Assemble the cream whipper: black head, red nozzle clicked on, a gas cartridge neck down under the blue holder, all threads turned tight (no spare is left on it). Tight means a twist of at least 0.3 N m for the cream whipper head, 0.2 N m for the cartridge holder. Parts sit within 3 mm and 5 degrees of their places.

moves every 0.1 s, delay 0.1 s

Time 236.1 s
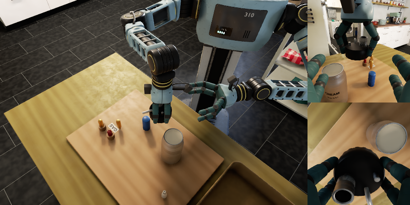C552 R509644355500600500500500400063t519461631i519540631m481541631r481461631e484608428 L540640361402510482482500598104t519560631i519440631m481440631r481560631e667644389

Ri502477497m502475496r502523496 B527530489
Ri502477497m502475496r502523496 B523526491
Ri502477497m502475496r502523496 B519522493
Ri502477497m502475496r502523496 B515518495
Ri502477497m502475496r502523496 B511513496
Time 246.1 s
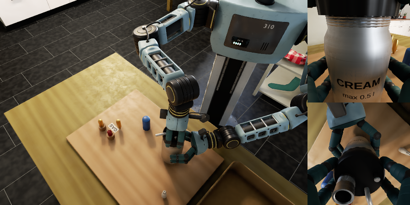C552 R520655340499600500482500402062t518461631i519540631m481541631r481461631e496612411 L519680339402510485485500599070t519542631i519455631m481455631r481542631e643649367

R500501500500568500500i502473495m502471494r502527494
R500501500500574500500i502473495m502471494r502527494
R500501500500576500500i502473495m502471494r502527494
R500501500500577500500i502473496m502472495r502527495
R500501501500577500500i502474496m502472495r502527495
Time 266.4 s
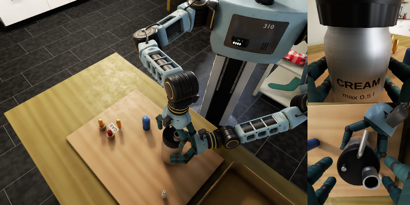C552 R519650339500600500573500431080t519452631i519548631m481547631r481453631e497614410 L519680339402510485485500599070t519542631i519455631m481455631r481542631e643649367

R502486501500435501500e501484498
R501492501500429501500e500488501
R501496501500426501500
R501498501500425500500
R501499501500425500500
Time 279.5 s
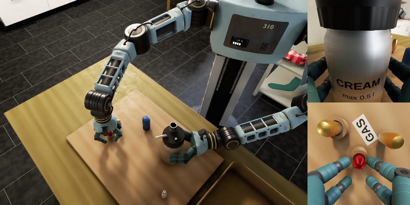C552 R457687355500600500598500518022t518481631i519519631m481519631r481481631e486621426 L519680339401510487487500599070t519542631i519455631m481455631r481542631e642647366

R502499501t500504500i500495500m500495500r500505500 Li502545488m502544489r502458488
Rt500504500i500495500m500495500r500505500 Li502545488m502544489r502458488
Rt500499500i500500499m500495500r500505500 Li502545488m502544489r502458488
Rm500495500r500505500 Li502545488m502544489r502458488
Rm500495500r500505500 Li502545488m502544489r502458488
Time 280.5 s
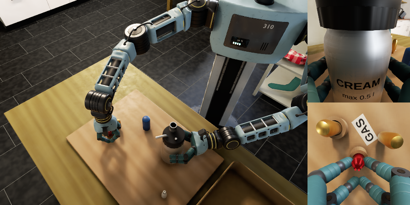C552 R458687355500600500598500518012t518485630i519513630m481506631r481494631e486621426 L519680339401510487487500599070t519542631i519455631m481455631r481542631e642647366

R502498501 Li502545488m502544489r502458488
R502493501i500462473 Li502545488m502544489r502458488
R502485501 Li502545488m502544489r502458488
R505471500500499500500 Li502545488m502544489r502458488
R510457498500497500500 Li502545488m502544489r502458488
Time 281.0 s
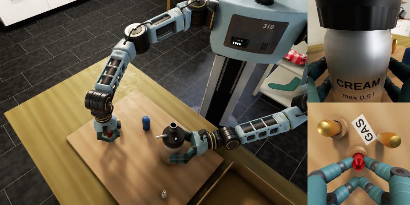C552 R458685355500600500598500518010t518486629i519513630m481505630r481495630e486620426 L519680339401510487487500599070t519542631i519455631m481455631r481542631e642647366

R520446494500494500500 Li502545488m502544489r502458488
R530441490500492500500 Li502545488m502544489r502458488
R538439487500489500500 Li502545488m502544489r502458488
R542439486500486500500 Li502545488m502544489r502458488
R545440485500484500500 Li502545488m502544489r502458488
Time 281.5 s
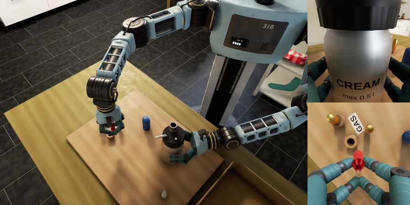C552 R465666352500600499597500526010t518486629i519513630m481505630r481495630e485613427 L519680339401510487487500599070t519542631i519455631m481455631r481542631e642647366

R548442484500483500500 Li502544488m502544489r502458488
R552447482500482500500 Li502545488m502544489r502458488
R556453480501482500500e519478473 Li502545488m502544489r502458488
R561463478501482500500 Li502544488m502544489r502458488
R565471477500483500500 Li502544489m502544489r502458488
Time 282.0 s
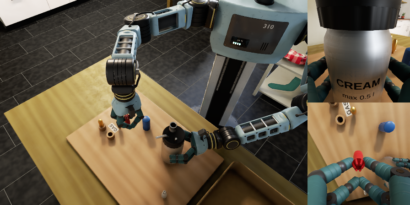C552 R484644345500600499588501547010t518486629i519513630m481505630r481495630e489606420 L519680339401510487487500599070t519542631i519455631m481455631r481542631e642647366

R569482476500483500500 Li502544488m502544489r502458488
R570490476500484500500 Li502544488m502544489r502458488
R568499476500486500500t501525487 Li502544488m502544489r502458488
R563505478500489500500 Li502544488m502544489r502458488
R550507483500492499500 Li502544489m502544489r502458488
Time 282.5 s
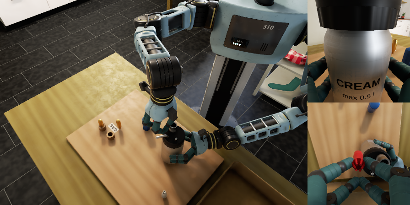C552 R510637335499600500575501566010t518486629i519513630m481505630r481495630e499601409 L519680339401510487487500599070t519542631i519455631m481455631r481542631e642648366

R536507488 Li502544489m502544489r502458488
R521504494499497499500 Li502544488m502544489r502458488
R511502498 Li502544488m502544489r502458488
R505500500 Li502544488m502544489r502458488
Li502544489m502544489r502458488
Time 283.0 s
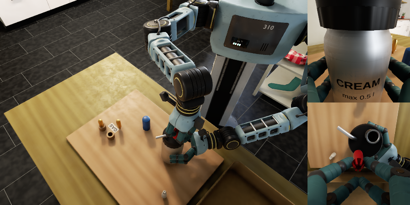C552 R524639330500600500570500571010t519486629i519513630m481505630r481495630e506602403 L519680339401510487487500599070t519542631i519455631m481455631r481542631e642648366

Li502544489m502544489r502458488
Li502544488m502544489r502458488
Li502544488m502544489r502458488
R501501501 Li502544488m502544489r502458488
R501503502501500499500 Li502544489m502544489r502458488
R501505502 Li502544489m502544489r502458488
R501506502501500498500 Li502544488m502544489r502458488
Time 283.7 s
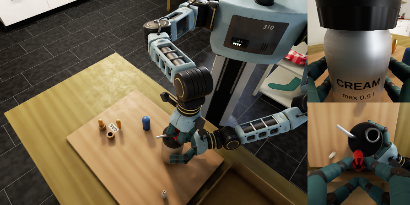C552 R524640330500600500570500571010t519486629i519513630m481505630r481495630e506602403 L519680339401510487487500599070t519542631i519455631m481455631r481542631e642648366

R501507501t499524487i500462472 Li502544488m502544489r502458488
R501507501 Li502544488m502544489r502458488
R501507501 Li502544489m502544489r502458488
R501507501 Li502544489m502544489r502458488
R501507501 Li502544488m502544489r502458488
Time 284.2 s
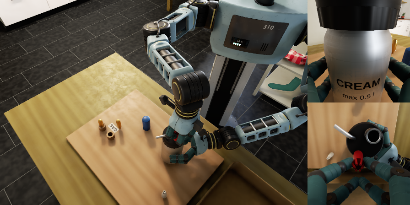C552 R524643330502600500570498571010t518486629i519513630m481505630r481495630e505604403 L519680339401510487487500599070t519542631i519455631m481455631r481542631e642648366

R502507501 Li502544488m502544489r502458488
R501509501 Li502544488m502544489r502458488
R501510500 Lt499472496i502544488m502544489r502458488
R501511500 Li502544488m502544489r502458488
R501511500 Li502544488m502543489r502458488
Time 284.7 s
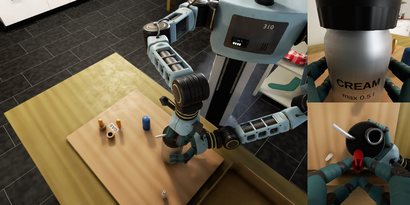C552 R524644331502600501570498571010t518486629i519512630m481505630r481495630e505604403 L519680340401510487487500599070t519542631i519456631m481455631r481542631e642648366

R501513500 Lt500472496i502544488m502543489r502458488
R500514500 Li502544489m502543490r502458488
Rt501526486i500464475 Li502544489m502543490r502458488
Li502544489m502543490r502458488
Li502544489m502543490r502458488
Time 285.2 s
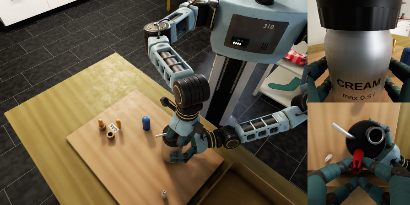C552 R524646331501600501570499571009t518486629i519511628m481505630r481495630e505605403 L519680340401510487487500599070t518542631i519456631m481455631r481543631e642648367

Li502544489m502543490r502458488
R500509499 Li502544489m502543490r502458488
Li502544489m502543490r502458488
R500508499t500521489i500470482m500470478r500530478 Li502544489m502543490r502458488
R500505499t500508497i500488495m500487494r500513494 Li502544489m502543490r502458488
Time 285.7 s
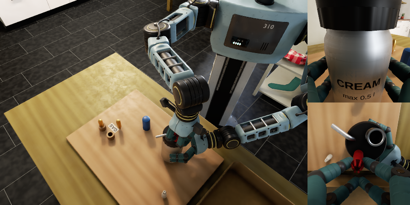C552 R524646331501600501570499571009t519486629i519511629m481505630r481495630e505605403 L519680340401510487487499599070t518542631i519456631m481455631r481543631e642648366

R500501499t500499500i500501500m500501500r500499500 Li502544489m502543490r502458488
R500499499t500497501i500502500m500503500r500497500 Li502544489m502543490r502458488
R501498500t500495500i500504500m500504499r500496499 Li502544489m502543490r502458488
R501492501t500491501i500508501m500513500r500487500 Li502544489m502543490r502458488
R501486502t500494501i500510501m500513500r500487500 Li502544489m502543490r502458488
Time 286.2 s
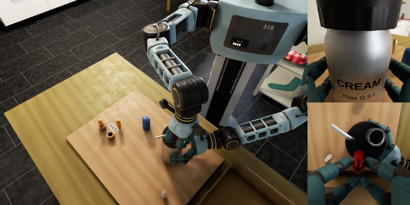C552 R524647330502600501570498571018t519482629i519516629m481509630r481491630e505605403 L519680339401510487487500599070t518542631i519456631m481455631r481543631e642648366

R500474503t500498502i500505502m500511501r500489501 Li502544489m502543490r502458488
R496463506500498500500t500501501 Li502544489m502543490r502458488
R483463516500495500500 Li502544489m502543490r502458488
R467471527500490501500e477487522 Li502544489m502543490r502458488
R455490535500486501500e466493533 Li502544489m502543490r501458488
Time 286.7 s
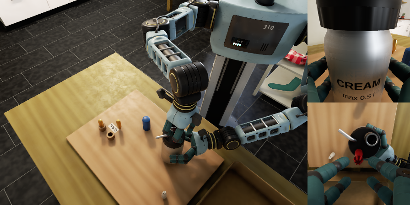C552 R521636332502600500568498573028t519478631i519522631m481521631r481479631e504601404 L519680339401510487487500599070t518542631i519456631m481455631r481542631e642648366

R450508539500483501500e462501539 Li502544489m502543490r501458488
R450524539500481500500 Li501544489m502543490r501458488
R452533538500479500500 Li501544489m501543490r501458488
R454538536500478501500 Li501544489m501543490r501458488
R455541535500477501500 Li501544489m501543490r501458488
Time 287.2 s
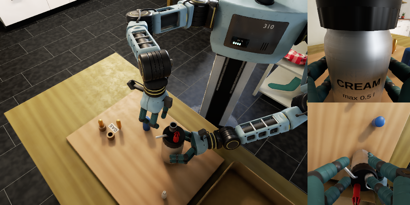C552 R503639345502600500551499586028t519478631i519522631m481522631r481478631e490602419 L519680339401510487487500599070t518542631i519456631m481455631r481542631e642647367

R456543534500478501500 Li501544489m501543490r501458488
R457544534500478501500 Li501544489m501543490r501458488
R457545534500479501500 Li501544489m501543490r501458488
R458544534500480501500 Li501544489m501543490r501458488
R460542532500483501500 Li501544489m501543490r501458488
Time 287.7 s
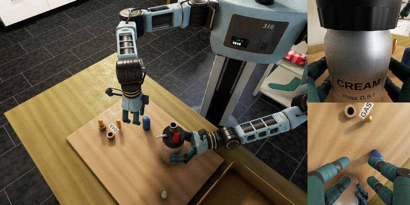C552 R483659360501600500520500598028t519478631i519522631m481522631r481478631e481609435 L519680339401510487487500599070t518542631i519456631m481455631r481542631e642647366

R463538529500486501500 Li501544489m501543490r501458488
R471530523500490501500 Li501544489m501543490r501458488
R480521517500493501500 Li501544489m501543490r501458488
R489511510 Li501544489m501543490r501458488
hold
